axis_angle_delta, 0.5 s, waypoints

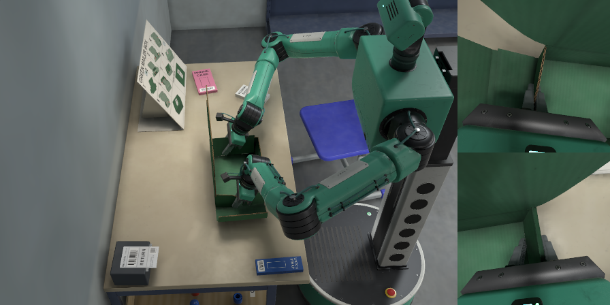R 603 -124 38, 46 -6 -89, 6 -99 10, 33. L 573 134 24, 36 0 -93, -1 -100 0, 2. Base. Camera 593 1192 1441, 0 -68 -74, -100 3 -3

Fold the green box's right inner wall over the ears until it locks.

right position: 0.1 -0.6 -0.1; rotation: -0.91 -0.07 -0.42 2.0; gripper: 2.0
left position: 0.0 0.3 -0.5; rotation: 0.35 0.69 0.64 1.1; gripper: 0.0
base: 0.0 0.0 0.0
